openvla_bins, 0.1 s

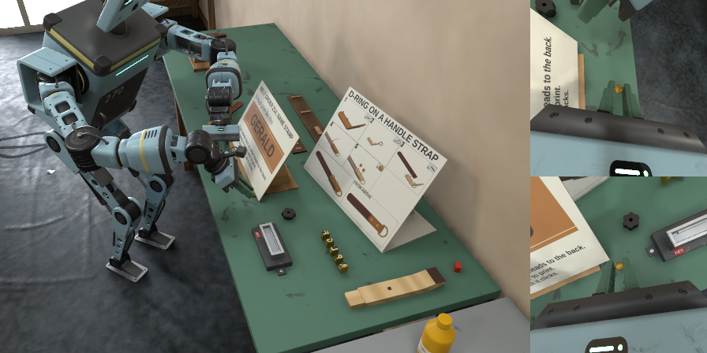R -47 42 1375, 62 58 53, 9 62 -78, 15. L -132 -36 1476, 2 100 0, -100 2 -2, 15. Base. Camera 967, 0 -78 -63

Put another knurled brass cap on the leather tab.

123 117 140 128 121 122 0 125 117 142 128 129 130 0 128 128 128
